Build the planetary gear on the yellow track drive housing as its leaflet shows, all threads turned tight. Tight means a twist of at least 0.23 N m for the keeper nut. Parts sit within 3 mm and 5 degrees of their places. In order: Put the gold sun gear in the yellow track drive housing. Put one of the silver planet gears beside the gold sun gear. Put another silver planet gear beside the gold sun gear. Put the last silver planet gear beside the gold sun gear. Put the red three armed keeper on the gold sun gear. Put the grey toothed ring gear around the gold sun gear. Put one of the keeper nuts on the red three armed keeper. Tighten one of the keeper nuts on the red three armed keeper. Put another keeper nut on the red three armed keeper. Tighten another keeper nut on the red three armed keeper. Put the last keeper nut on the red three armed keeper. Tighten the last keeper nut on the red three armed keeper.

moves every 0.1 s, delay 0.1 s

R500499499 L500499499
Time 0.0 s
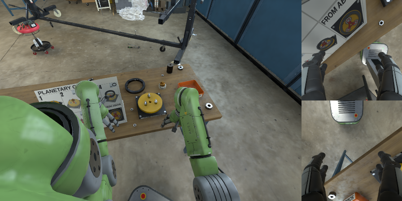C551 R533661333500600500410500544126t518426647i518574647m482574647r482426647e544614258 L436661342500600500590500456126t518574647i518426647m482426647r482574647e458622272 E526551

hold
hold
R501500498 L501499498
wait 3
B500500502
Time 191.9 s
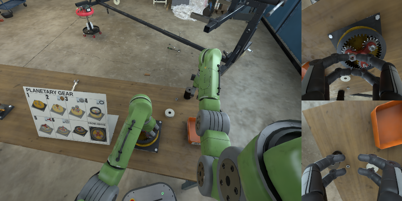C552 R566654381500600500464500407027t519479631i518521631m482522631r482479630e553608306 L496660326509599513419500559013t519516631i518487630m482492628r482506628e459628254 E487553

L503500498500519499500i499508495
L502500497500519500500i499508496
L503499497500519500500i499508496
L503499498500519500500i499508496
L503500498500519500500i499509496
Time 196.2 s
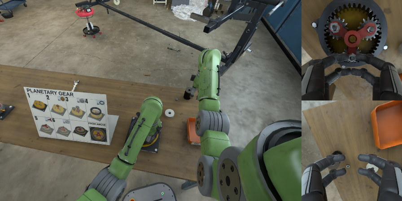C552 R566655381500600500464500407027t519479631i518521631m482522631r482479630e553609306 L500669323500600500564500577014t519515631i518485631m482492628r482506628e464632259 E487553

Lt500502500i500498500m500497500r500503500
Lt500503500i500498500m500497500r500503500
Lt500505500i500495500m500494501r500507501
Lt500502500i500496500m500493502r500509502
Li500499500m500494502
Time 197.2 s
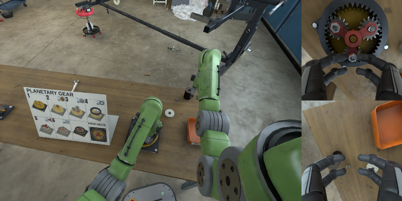C552 R566655381500600500464500407027t519479631i518521631m482522631r482479630e553609306 L500669321500600500564500577023t518520631i518482631m482482630r482518630e463632257 E487553

L505500484m500499500
L513500497
L517500513t501496498
L506499517
L490500511t500500499
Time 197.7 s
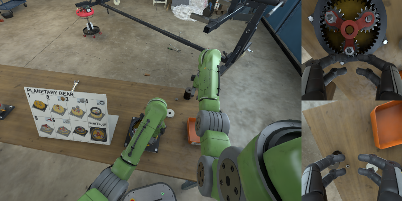C552 R566655381500600500464500407027t519479631i518521631m482522631r482479630e553609307 L505669323500600499564501576022t519518630i518480631m482481630r482518630e466631261 E487553

L484499511
L485499513t500501500
L484500500i500506497
L483500485i500506497
L494499482i500502499
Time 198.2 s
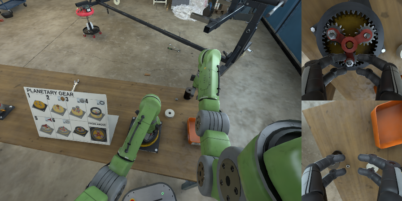C552 R566656381500600500464500407027t519479631i518521631m482522631r482479630e553609306 L497670323500600500564500577021t519519630i518482630m482481630r482518630e463632258 E487553

L508499487
L513499486i500499501
L512500484t499497499
L514500497t499495498
L516500514t499495498
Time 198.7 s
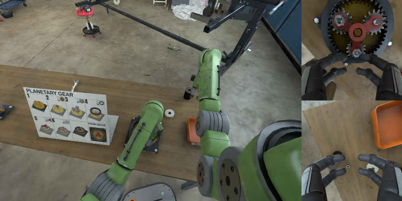C552 R566655381500600500464500407027t519479631i518521631m482522631r482479630e553609306 L502669318500600500564500576022t518520631i518482631m482481630r482518630e464632256 E487553

L505499517t500498500
L490500511t500500501
L484499511
L486499513
L484499500i500506498
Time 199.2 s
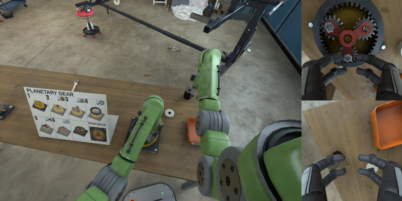C552 R565655381500600500464500407027t519479631i518521631m482522631r482479630e553609307 L500669326500600500564500577025t518518631i518478632m482481630r482518630e465631262 E487553

L483500484i500506497
L494500481i500502499
L508499487
L513499486i500499501
L513500484t500497498
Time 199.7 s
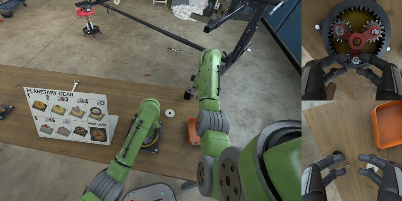C552 R566655380500600500464500407027t519479631i518521631m482522631r482479630e553609306 L500669320500600500564500577025t518523633i518482630m482481630r482518630e463632256 E487553

L515501497t501494497
L517500513
L505499516t500498499
L490499511t500501500
L484500511
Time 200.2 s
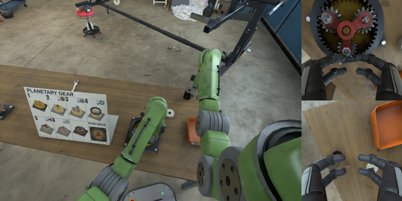C552 R565655381500600500464500407027t519479631i518521631m482522631r482479630e553609307 L504670323500600499564501577023t519517630i518479631m482481630r482518630e466631260 E487553

L485500513
L484499500i500506497
L483499485i500506497
L494499482i500502499
L508499487
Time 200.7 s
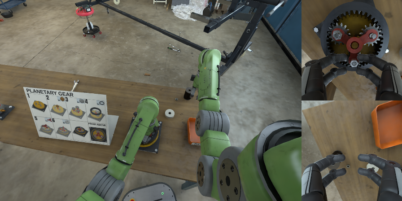C552 R566655381500600500464500407027t519479631i518521631m482522631r482479630e553609306 L497670321500600500564500577021t519519630i518483629m482481630r482518630e462632256 E487553

L513500486t500499500i500499501
L512501484
L515501497t499495498
L517500513t499495498
L505499516t500498499
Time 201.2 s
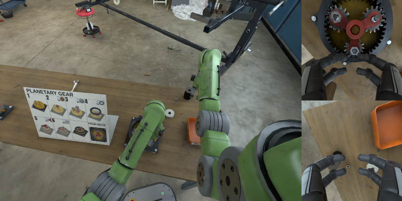C552 R566655381500600500464500407027t519479631i518521631m482522631r482479630e553609307 L505670321500600500564500577021t518518630i518482630m482481630r482518630e465631259 E487553

L489499511t500500501
L484499511
L486499513t500501501
L484499501i500506498
L483500485i500506498
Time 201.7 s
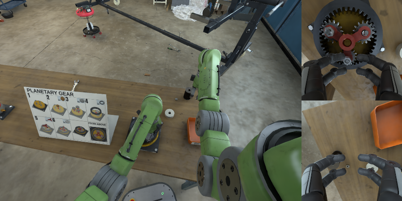C552 R566655381500600500464500407027t519479631i518521631m482522631r482479630e553609306 L499670325500600500564500577022t518518631i518480631m482481630r482518630e464631261 E487553

L494500481i500502499
L508499486
L513499486t500499499i500499500
L512501484
L514501497t500495497
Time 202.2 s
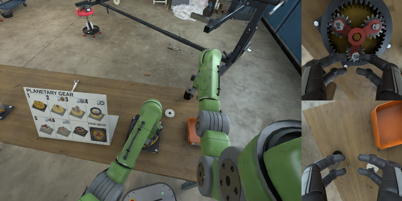C552 R566656380500600500464500407027t519479631i518521631m482522631r482479630e553609306 L501670318500600500564500576024t518522632i518482630m482481630r482518630e463631255 E487553

L517499514t500495497
L505499517t500498499
L490500511t500500501
L484500511i500501500
L485499514t500501501
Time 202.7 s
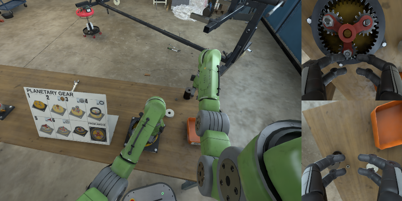C552 R565655381500600500464500407027t519479631i518521631m482522631r482479630e552609307 L502670324499600500564501577025t518518630i518478631m482481630r482518630e465630260 E487553

L484499501i500506499
L483500485i500506499
L494500482i500503499
L508499488i500500499
L512499497i500499500
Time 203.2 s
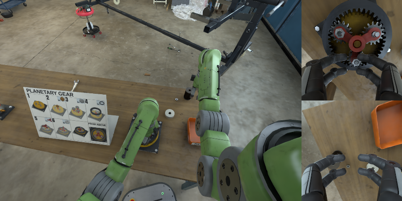C552 R566655381500600500464500407027t519479631i518521631m482522631r482479630e553609306 L498670321500600500564500577023t518521632i518483630m482481630r482518630e463631257 E487553

L509500501
L504500502t500497499
Lt500499499
hold
hold
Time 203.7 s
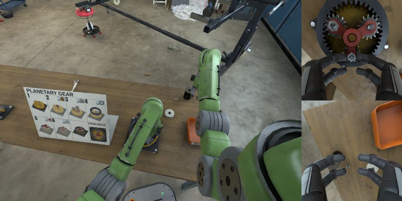C552 R565655381500600500464500407027t519479631i518521631m482522631r482479630e553609306 L501670322500600500564500577021t518518630i518482630m482481630r482518630e464631258 E487553

Lt500501500
hold
L499499499
L497499496
L496499492
Re500501501 L499499487e496497490
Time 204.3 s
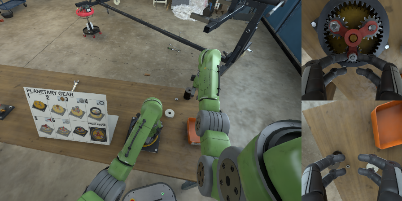C552 R566655381500600500464500407027t519479631i518521631m482522631r482479630e553609306 L500670321500600500564500577022t518519630i518482630m482481630r482518630e463631258 E487553

L504500485
L513501498t500496499
L517501513t500495499
L506499516t500498500
L490499511
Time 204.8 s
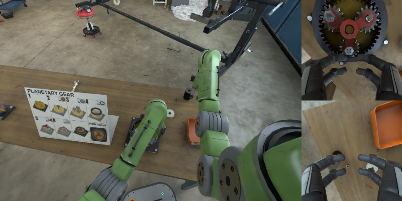C552 R566656381500600500464500407027t519479631i518521631m482522631r482479630e553610307 L505671323500600499564501576022t518518630i518480631m482481630r482518630e466630260 E487553

L484499511t500501500
L485499513i500505499
L484499500i500507498
L483499484i500506498
L494500481i500502499
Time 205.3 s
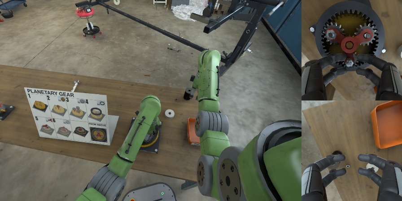C552 R566657381500600500464500407027t519479631i518521631m482522631r482479630e553610306 L497671323500600500564500577021t518518630i518482630m482481630r482518630e462631257 E487553

L508499487i500499500
L513500486
L512500484
L515500497t500495498
L517499514t500495498
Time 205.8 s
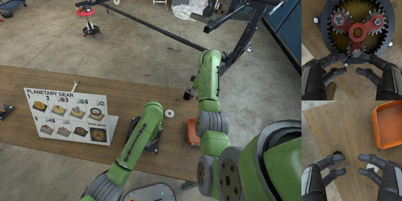C552 R566657380500600500464500407027t519479631i518521631m482522631r482479630e553610306 L501671318500600500564500576024t518521631i518482630m482481630r482518630e462631254 E487553

L504499517
L489500511t500500501
L483500511t500501501
L485500514i500505499
L484500501i500506499
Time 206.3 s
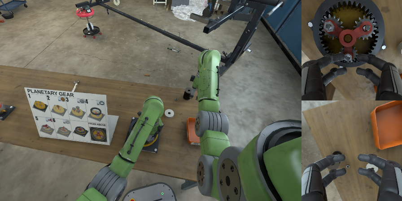C552 R565656381500600500464500407027t519479631i518521631m482522631r482479630e553610307 L500671326500600500564500577025t518518631i518477632m482481630r482518630e464630262 E487553

L483500484i500506498
L494499481i500502499
L508498486
L513499486i500499500
L513501484t500497498
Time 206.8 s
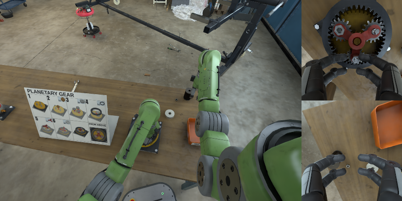C552 R566656381500600500464500407027t519479631i518521631m482522631r482479630e553610306 L500671320500600500564500577025t519523633i518482630m482481630r482518630e463631255 E487553

L514501498t500495497
L516499514t500495497
L505499516t500498499
L490500510t500500501
L483500511t500501501
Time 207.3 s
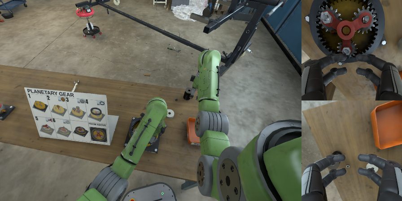C552 R565656381500600500464500407027t519479631i518521631m482522631r482479630e552610307 L504671323500600499564500577024t518517630i518478631m482481630r482518630e465629260 E487553

L483500515i500504500
L483500502
L482500485i500506499
L494499481i500502499
L509498486
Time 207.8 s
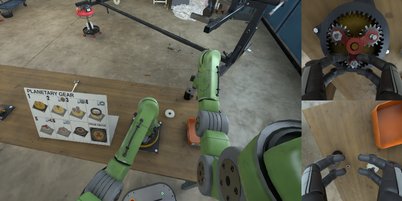C552 R566657380500600500464500407027t519479631i518521631m482522631r482479630e553610306 L497671321500600500564500577021t519519631i518482631m482481630r482518630e462631255 E487553

L514499486i500499500
L514500483
L515500497t500495497
L516500513t500495498
L505499517t500499499
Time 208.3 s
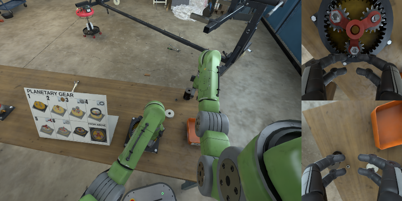C552 R565656381500600500464500407027t519479631i518521631m482522631r482479630e553610306 L503671320500600500564500577021t519519630i518481630m482481630r482518630e463630256 E487553

L490500511t500500501
L484500511t500501501
L483500514i500504499
L483499501i500506499
L483499485i500507498
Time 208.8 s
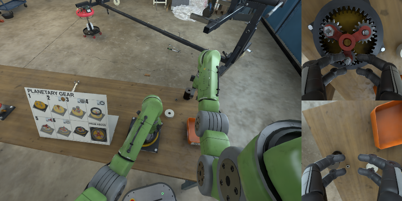C552 R565656381500600500464500407027t519479631i518521631m482522631r482479630e553610306 L499671325500600500564500577023t519518631i518480631m482481630r482518630e464629260 E487553

L494499482i500502499
L508499486
L514499486i500499500
L515501483i500499501
L517501496t499494497
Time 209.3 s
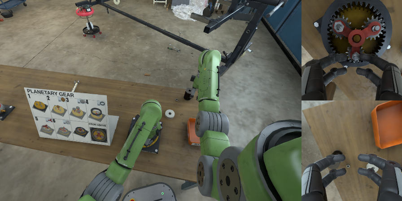C552 R566656380500600500464500407027t519479631i518521631m482522631r482479630e554610305 L500671319500600500564500577025t519523632i518482630m482481630r482518630e463630255 E487553

L517501512t500494497
L504499516t500498499
L489500511
L484500511t500501501
L484499514i500505498
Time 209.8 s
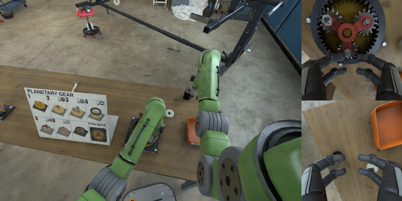C552 R565656381500600500464500407027t519479631i518521631m482522631r482479630e552610307 L501671325499600500564501577025t518518630i518477632m482481630r482518630e464629260 E487553

L484499501
L483499485i500506497
L494500482i500502499
L508499487i500500501
L514499486i500499501
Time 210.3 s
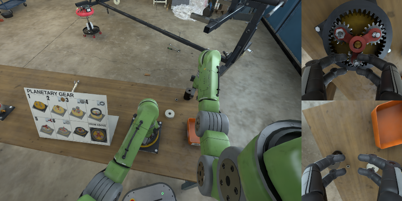C552 R566656381500600500464500407027t519479631i518521631m482522631r482479630e554610306 L498671321500600501564500577024t519522632i518482630m482481630r482518630e462630256 E487553

L514500483
L516501496t500495497
L517501513t500494497
L504500517t500498499
L489500509t500500501
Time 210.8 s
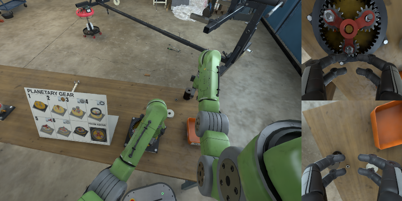C552 R565656381500600500464500407027t519479631i518521631m482522631r482479630e553610307 L505671322499600500564500576020t519517630i518482631m482481630r482518630e465629259 E487553

L484499501t500501501
L487499498
L494500497t500501500i500504499
L498500497i500501499
hold
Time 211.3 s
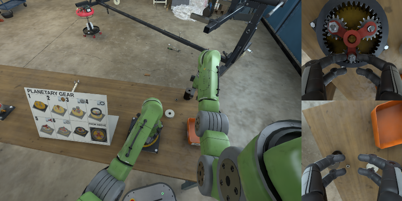C552 R566656381500600500464500407027t519479631i518521631m482522631r482479630e553610306 L501671322500600500564500577021t519518630i518482631m482481630r482518630e464629257 E487553

hold
hold
hold
hold
hold
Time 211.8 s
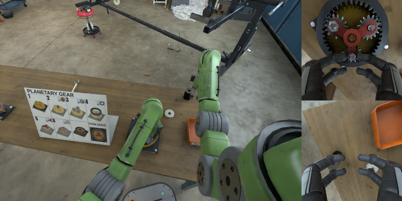C552 R565656381500600500464500407027t519479631i518521631m482522631r482479630e553610306 L500671322500600500564500577021t519519630i518482630m482481630r482518630e463629258 E487553

L500499501500484500500r500501500
L502499503500467500500
L502499505500459500500
L501500505500459500500
L500500505501460500500
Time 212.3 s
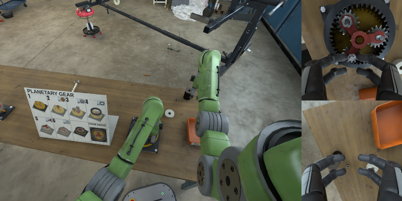C552 R566656381500600500464500407027t519479631i518521631m482522631r482479630e553610306 L501671324500600499517501599022t519519630i518482630m482481630r482519630e464626259 E487553

L500499505501463500500t500497500i500502500m500502500r500497500
L500499502500476500500t500495500i500504500m500505500r500495500
L499499500
Lt500496500i500504500m500505500r500495500
Lt500502500i500499500m500505500r500495500
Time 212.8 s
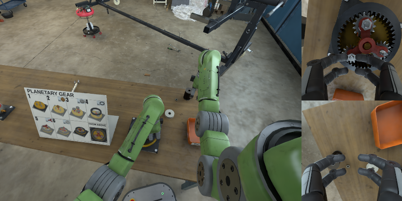C552 R566656381500600500464500407027t519479631i518521631m482522631r482479630e553610306 L501671326500600499481501598015t519515631i518484630m482485630r482515630e465624260 E487553

Lm500505500r500495500
Lm500505500r500495500
Lm500505500r500495500
Lm500505500r500495500
Lm500504500r500495500
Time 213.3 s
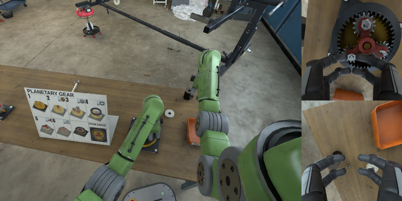C552 R566656381500600500464500407027t519479631i518521631m482522631r482479630e553610306 L501671326500600499481501598018t519517631i518483630m482493631r482508631e465624260 E487553

Lt500493497i500509496m500508495r500492495
Lt500496500i500502500m500503499r500498499
Lt500494501i500499501m500502500r500498500
Lt500496499i500505498m500506497r500493497
Lt500491494i500515491m500515489r500484489
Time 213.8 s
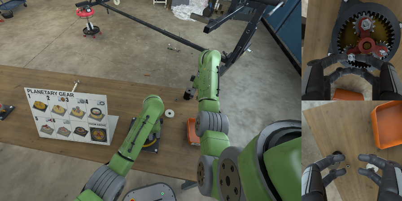C552 R566656381500600500464500407027t519479631i518521631m482522631r482479630e553610306 L501671326500600499482500598013t519513631i518484630m482494631r482506631e465624260 E487553

Lt500486489i500524484m500523481r500477481
L500500498501501500500
L500500497501510500500t500485490i500524485m500524482r500476482
L500500495500520499500r500477483
L499500494500524500500
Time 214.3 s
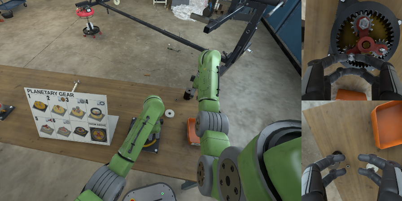C552 R566656381500600500464500407027t519479631i518521631m482522631r482479630e553610306 L502671325500600500495500600012t519512630i518485630m482495630r482505630e464625260 E487553

L499500495500524500500
L499500495500521500500
L499500496500518500500
L499501496500514500500
L499501497499510500500
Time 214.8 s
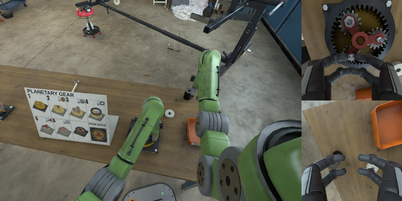C552 R566656381500600500464500407027t519479631i518521631m482522631r482479630e553610306 L501671324500600501529500596013t519513631i518485631m482495630r482505630e464627259 E487553

hold
L500501498500502500500
hold
hold
Lt499487492i500519489m500518488r500482488
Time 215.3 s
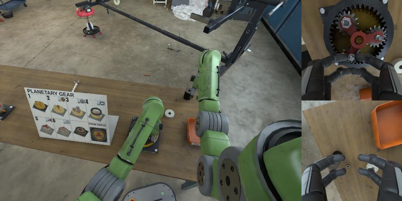C552 R566656381500600500464500407027t519479631i518521631m482522631r482479630e553610306 L501671324499600500533500594013t519513631i518485631m482495630r482505630e464627258 E487553

Lt500495498i500507497m500507497r500493497
Lt500501500i500500501m500500501r500500501
Lt500502500i500499500m500499500r500501500
Lt500502500i500498500m500499499r500501499
Lt500503500i500497500m500498499r500502499
Lt500505500i500494500m500494499r500506499
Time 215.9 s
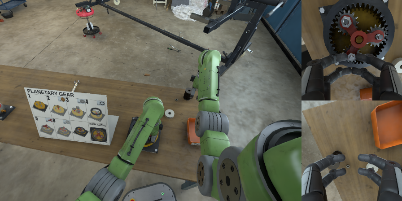C552 R566656381500600500464500407027t519479631i518521631m482522631r482479630e553610306 L501671324499600500534500594017t519515631i518483631m482493631r482507631e464627258 E487553

Lt500507500i500491500m500488500r500512500
Lt500504499i500494500
Lt500500499i500499500
Li500503500r500503500
Li500505500
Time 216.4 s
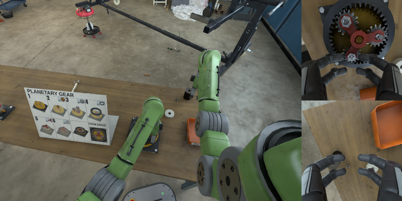C552 R566656381500600500464500407027t519479631i518521631m482522631r482479630e553610306 L501671324500600500534500594029t519521631i518476631m482481631r482519631e464627258 E487553

L499499499500498500500
L500499501500484500500
L500500503500471499500t499497500i500503500m500503500r500497500
L500500502500477499500t499495500i500505500m500505500r500495500
L499499500500491500500i500505500m500505500r500495500
